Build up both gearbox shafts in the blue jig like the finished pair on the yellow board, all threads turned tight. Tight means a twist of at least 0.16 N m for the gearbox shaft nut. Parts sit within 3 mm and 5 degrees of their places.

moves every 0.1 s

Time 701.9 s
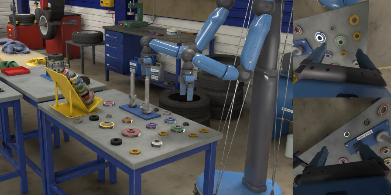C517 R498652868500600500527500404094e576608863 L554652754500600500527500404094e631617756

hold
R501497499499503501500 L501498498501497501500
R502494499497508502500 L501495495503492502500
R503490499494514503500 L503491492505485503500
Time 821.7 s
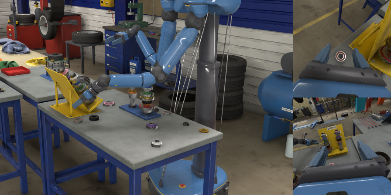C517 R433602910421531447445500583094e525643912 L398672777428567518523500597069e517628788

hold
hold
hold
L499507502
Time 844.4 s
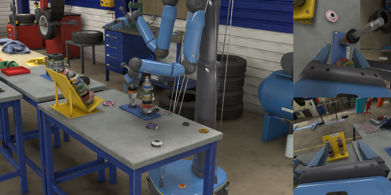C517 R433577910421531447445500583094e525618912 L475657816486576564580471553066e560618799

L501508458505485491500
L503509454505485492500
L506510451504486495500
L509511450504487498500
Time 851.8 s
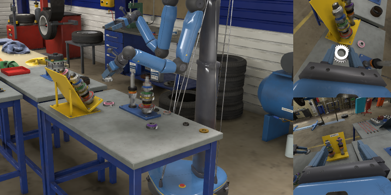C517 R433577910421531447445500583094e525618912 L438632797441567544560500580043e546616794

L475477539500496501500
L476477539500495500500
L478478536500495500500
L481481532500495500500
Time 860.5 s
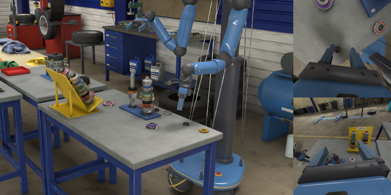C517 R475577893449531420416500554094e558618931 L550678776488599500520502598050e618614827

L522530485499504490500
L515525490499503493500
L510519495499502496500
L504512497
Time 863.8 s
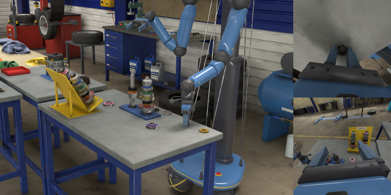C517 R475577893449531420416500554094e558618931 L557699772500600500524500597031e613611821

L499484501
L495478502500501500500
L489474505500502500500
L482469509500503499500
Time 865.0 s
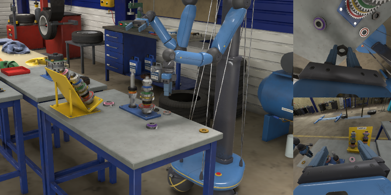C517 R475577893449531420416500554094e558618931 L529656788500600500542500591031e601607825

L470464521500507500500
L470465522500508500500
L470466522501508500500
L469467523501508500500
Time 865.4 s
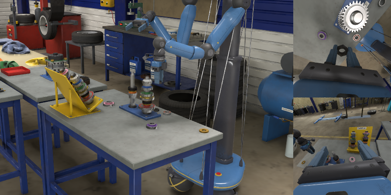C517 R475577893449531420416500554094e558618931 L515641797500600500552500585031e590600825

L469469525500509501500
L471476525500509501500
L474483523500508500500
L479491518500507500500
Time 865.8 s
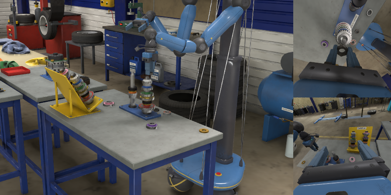C517 R475577893448531420416500554094e558618931 L503632808500600500563500578031e579592828

L485498513500505500500
L493503507500503500500
L498504502
L501504500
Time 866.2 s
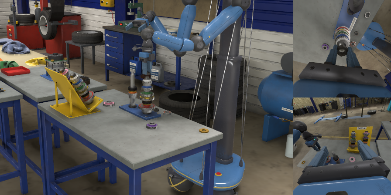C517 R475577893449531420416500554094e558618931 L500633810500600500566500575031e576590830

hold
hold
hold
L499504500
L499509500
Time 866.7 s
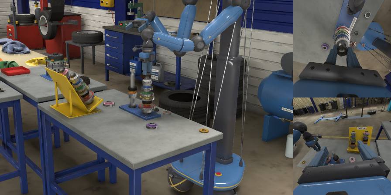C517 R475577893449531420416500554094e558618931 L500634810500600500566500575031e576590830

L500511500
L501510500
L501507500
L500505500
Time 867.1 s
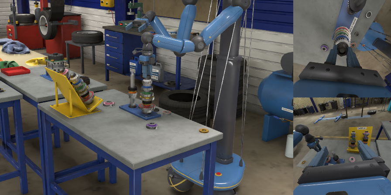C517 R475577893449531420416500554094e558618931 L500638810500600500566500575031e577591830

hold
L500500499
hold
hold
L500500499500522500500
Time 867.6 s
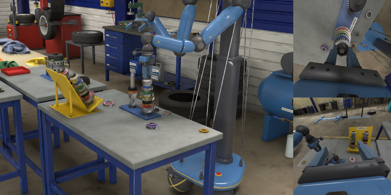C517 R475577893449531420416500554094e558618931 L500639811500600500566500575031e577591830

L500500499500545500500
L500500499500554500500
L500500499500555500500
L499500499500555500500
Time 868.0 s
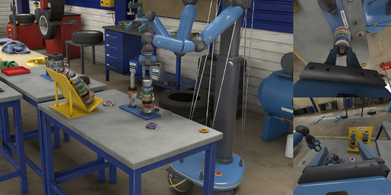C517 R475577893449531420416500554094e558618931 L500639811500600500599500511031e577591830

L499500498500554500500
L499500498500554500500
L499500498500555500500
L499500498500555500500
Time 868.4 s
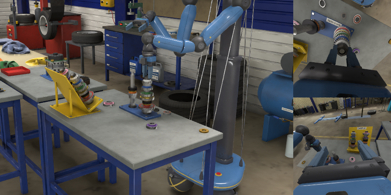C517 R475577893449531420416500554094e558618931 L500639811500600500570500428031e577591830

L498500498500554500500
L498500499500554500500
L498500499500555500500
L498500499500555500500
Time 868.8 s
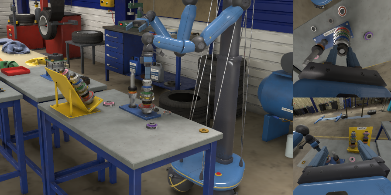C517 R475577893449531420416500554094e558618931 L500639810500600500506500400031e577591830

L498500499500555500500
L498500499500555500500
L498500500500555500500
L498500500500554500500
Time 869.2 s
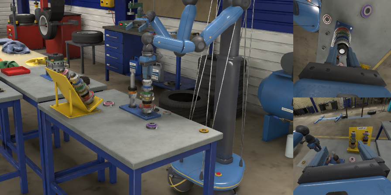C517 R475577893449531420416500554094e558618931 L500639810500600500424500435031e577591830

L498500500500555500500
L499500500500555501500
L499500500500555501500
L499500501500554500500
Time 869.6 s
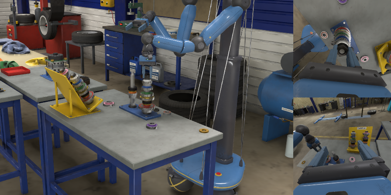C517 R475577893449531420416500554094e558618931 L500639810500600500401500512031e577591830

L499500501500554501500
L499500501500554501500
L500500500500553500500
L500500500500544500500
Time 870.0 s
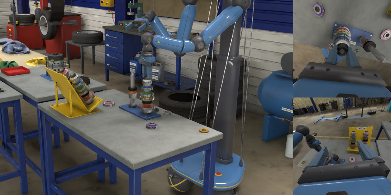C517 R475577893449531420416500554094e558618931 L500639810500600500438500579031e577590830

L500500500500532501500
L500500500500518501500
hold
hold
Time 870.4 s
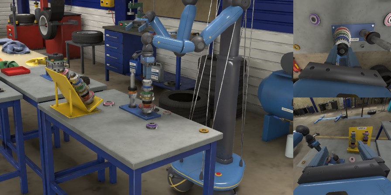C517 R475577893449531420416500554094e558618931 L500639810500600500457500590031e577591830

L500500500500500500511
hold
hold
hold
L500500500500496500500
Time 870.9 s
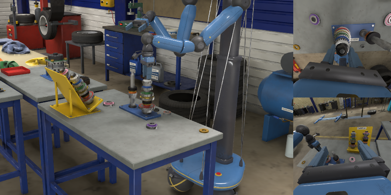C517 R475577893449531420416500554094e558618931 L500639810500600500457500591042e577590830

L500500500500478500500
L500500500500460500500
L500500500500451500500
L500500500500449500500
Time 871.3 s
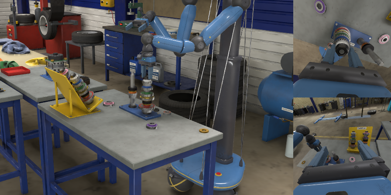C517 R475577893449531420416500554094e558618931 L500639810500600500425500566042e577590830

L500499500500449500500
L501499500500449500500
L501500500500449500500
L500500500500449500500
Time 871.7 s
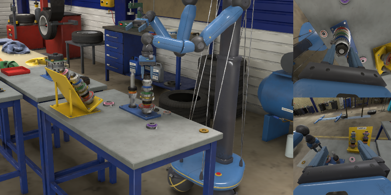C517 R475577893449531420416500554094e558618931 L500639810500600500401500485042e577591830

L500500500500449500500
L500500500500449500500
L500500500500449500500
L500500500500449500500
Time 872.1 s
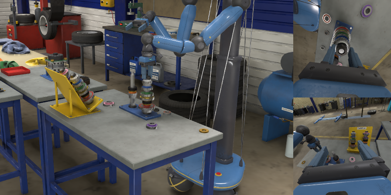C517 R475577893449531420416500554094e558618931 L500640810500600500440500420042e577591830

L500500501500449500500
L501499501500449500500
L501499500500449500500
L500500500500449500500
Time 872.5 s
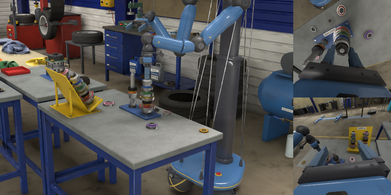C517 R475577893449531420416500554094e558618931 L500639810500600500513500401042e577591830

L500500500500449500500
L500500500500449500500
L500500500500449500500
L500500500500449500500
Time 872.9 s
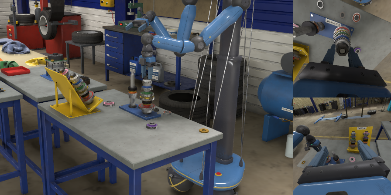C517 R475577893449531420416500554094e558618931 L500640810500600500578500438042e577590830

L500500500500449501500
L501499500500449501500
L501499500500449500500
L500500500501449500500
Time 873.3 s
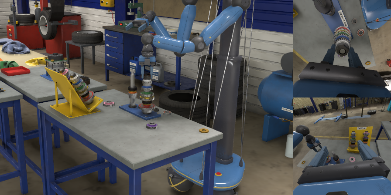C517 R475577893449531420416500554094e558618931 L500639810500600500599500510042e577591830

L500500500500449500500
L500500500500451500500
L500500500500459500500
L500500500500469500500
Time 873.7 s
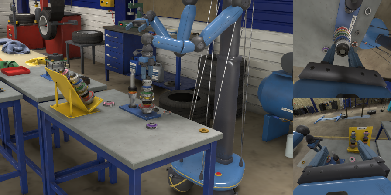C517 R475577893449531420416500554094e558618931 L500640810500600500569500573042e577590830

L500499500500483500500
hold
hold
L501500500500500500460
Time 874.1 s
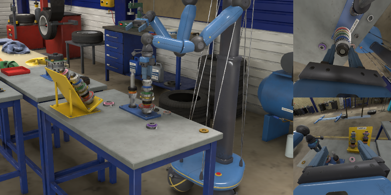C517 R475577893449531420416500554094e558618931 L500640810500600500557500582042e577590830

L501500500500500500460
L500500500500500500460
L500500500500500500466
hold
hold
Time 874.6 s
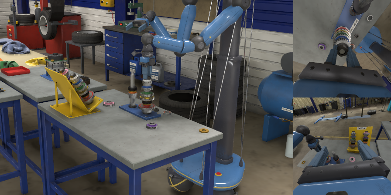C517 R475577893449531420416500554094e558618931 L500640810500600500557500582031e577590830

L499500499500504501500
L499500499500521501500
L499500499500540501500
L499500499500550501500
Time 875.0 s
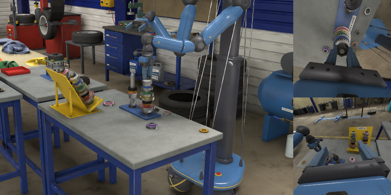C517 R475577893449531420416500554094e558618931 L500640810500600500579500561031e577591830

L499500499500552501500
L499500499500552501500
L499500499500552501500
L499500499500552501500
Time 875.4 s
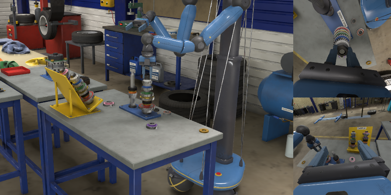C517 R475577893449531420416500554094e558618931 L500640811500600500599500488031e577591830

L499500499500552501500
L499500499500552500500
L499500499500552500500
L498500499500552501500
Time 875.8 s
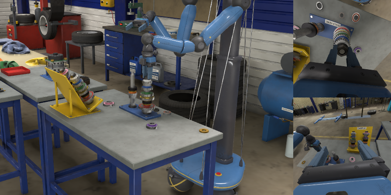C517 R475577893449531420416500554094e558618931 L500640810500600500563500422031e577591830

L498500499500552500500
L498500499500552500500
L498500499500551500500
L498500499500551500500
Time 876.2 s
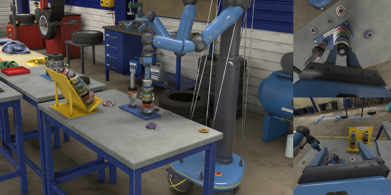C517 R475577893449531420416500554094e558618931 L500640810500600500491500400031e577591830

L498500499500552500500
L499500499500552500500
L499500499500552500500
L499500500500552500500
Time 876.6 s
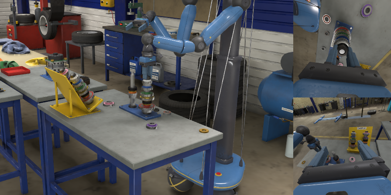C517 R475577893449531420416500554094e558618931 L500640810500600500424500435031e577591830

L499500500500552500500
L499500500500552500500
L499500500500552500500
L499500500500552500500
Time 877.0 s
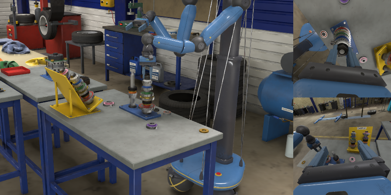C517 R475577893449531420416500554094e558618931 L500640810500600500400500506031e577591830

L499500500500552500500
L499500500500552500500
L499500500500550500500
L499500500500542500500
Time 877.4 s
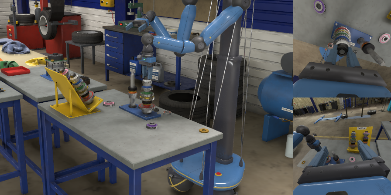C517 R475577893449531420416500554094e558618931 L500640810500600500432500574031e577591830

L499500500500532500500
L499500500500518500500
hold
hold
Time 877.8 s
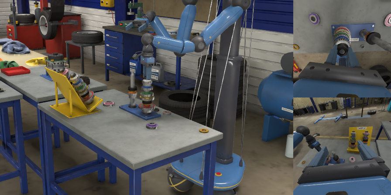C517 R475577893449531420416500554094e558618931 L500640810500600500457500590031e577591830

L499500499500501500511
hold
hold
hold
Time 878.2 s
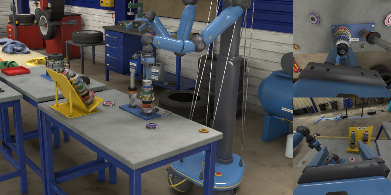C517 R475577893449531420416500554094e558618931 L500640810500600500457500590039e577591830

L500500500
hold
L501500501500497500500
L501499501500479500500
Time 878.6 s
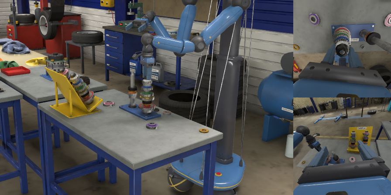C517 R475577892449531420416500554094e558618931 L500640810500600500457500590042e577591830

L500499500500459500500
L500500500500450500500
L500500500500449500500
L500500500500449500500
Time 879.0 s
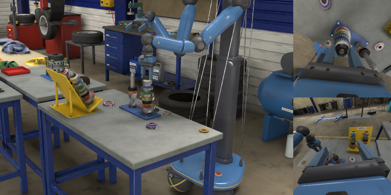C517 R475577893449531420416500554094e558618931 L500640810500600500409500541042e577591830

L500499500500449500500
L500499500500449500500
L500499500500449500500
L500500500500449500500
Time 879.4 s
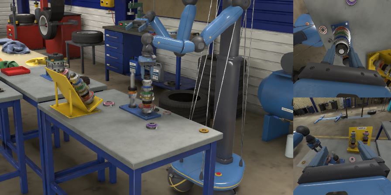C517 R475577893449531420416500554094e558618931 L500640810499600500406499466042e577591830

L501500500500449500500
L501500500500449500500
L500500500500449500500
L500499500501449500500
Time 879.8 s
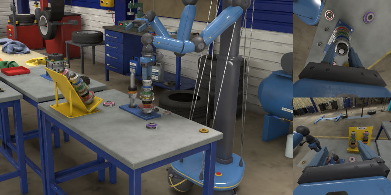C517 R475577893449531420416500554094e558618931 L500640810500600500456499410042e577591830

L500499500501449500500
L500499500500449500500
L500500500500449500500
L500500500500449500500
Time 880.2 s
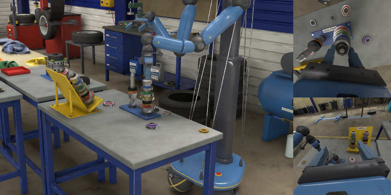C517 R475577893449531420416500554094e558618931 L500640810500600500532500405042e577591830

L501500500500449500500
L501499500500449500500
L500499500500449500500
L500499500500449500500
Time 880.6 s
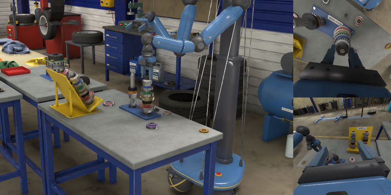C517 R475577893449531420416500554094e558618931 L500640810500600500589500454042e577591830

L500500500500449500500
L500500500500449500500
L500499500500449500500
L501499500500449501500
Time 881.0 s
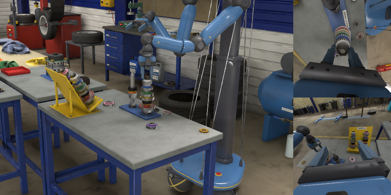C517 R475577893449531420416500554094e558618931 L500640810500600500596500529042e577590830

L501500500500451501500
L500500500500459500500
L500500500500469500500
L500500501500483500500
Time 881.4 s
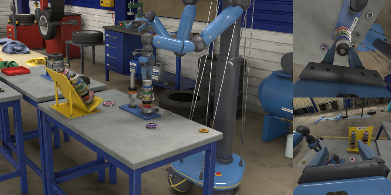C517 R475577893449531420416500554094e558618931 L500640810500600500565500576042e577591830

hold
L500499500
L500499500500500500460
L500499500500500500460
L500500500500500500460
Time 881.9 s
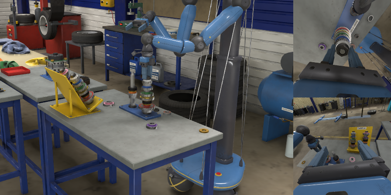C517 R475577893449531420416500554094e558618931 L500640810500600500557500582038e577590830

L500500500500500500462
hold
hold
L500500499500504501500
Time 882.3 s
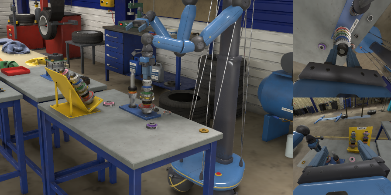C517 R475577893449531420416500554094e558618931 L500640811500600500557500582031e577590830

L500500499500522501500
L500500499500541500500
L500500499500549500500
L499500499500551501500
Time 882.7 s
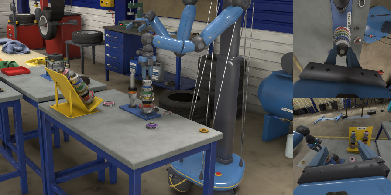C517 R475577893449531420416500554094e558618931 L500640811500600500593500536031e577591830

L499500498500552500500
L499500498500552500500
L499500498500552500500
L499500498500552500500
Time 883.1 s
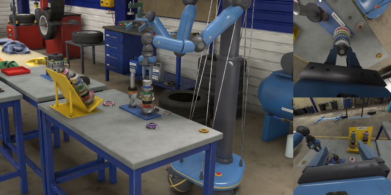C517 R475577893449531420416500554094e558618931 L500640811500600500592500460031e577591830

L499500498500551500500
L498500498500551500500
L498500498500552500500
L498500499500552500500
